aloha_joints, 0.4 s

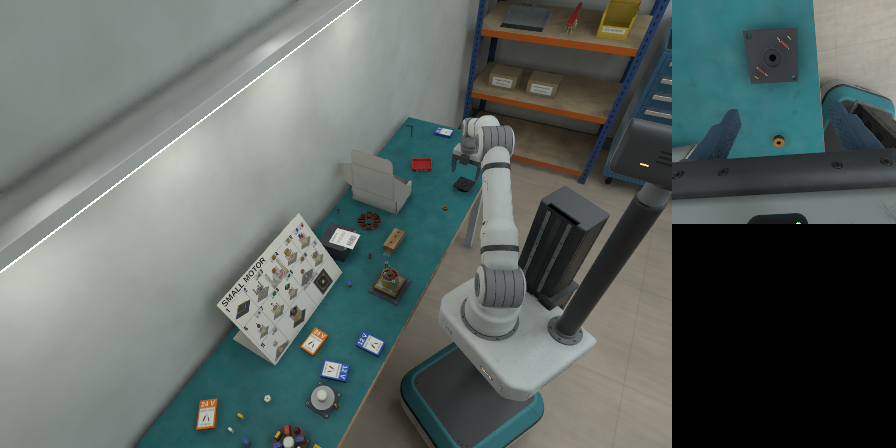R joints 126 54 70 0 56 31, -340 -541 123, -1 0 -100, -38 92 0, 92. Torso joints 545. Base. Camera 653 353 1273, -26 -62 -74, -86 50 -11
[2.205, 0.935, 1.229, -0.008, 0.975, 0.549, 0.84, 0.545, 0.000, 0.000, 0.000]

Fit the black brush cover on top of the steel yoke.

[2.222, 1.097, 0.973, -0.003, 1.073, 0.564, 0.84, 0.545, 0.000, 0.000, 0.000]
